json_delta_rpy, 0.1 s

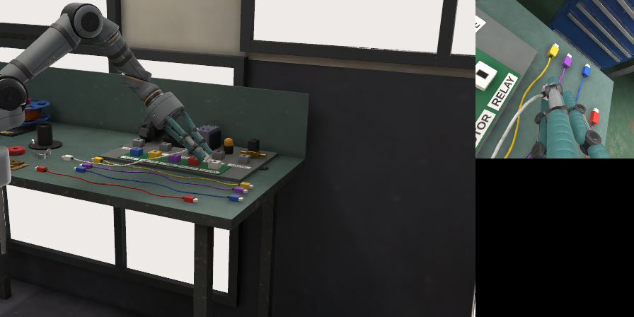R 580 -368 85, -1 -75 -66, -16 -65 74, 21. Base. Camera -859 -1101 555, 88 38 -29, 41 -91 3

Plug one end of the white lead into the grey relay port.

{"arm": {"position": {"x": 3.2, "y": 0.6, "z": 1.6}, "rotation": {"roll": 0.6, "pitch": -2.9, "yaw": -2.7}, "grip": 0.00}}
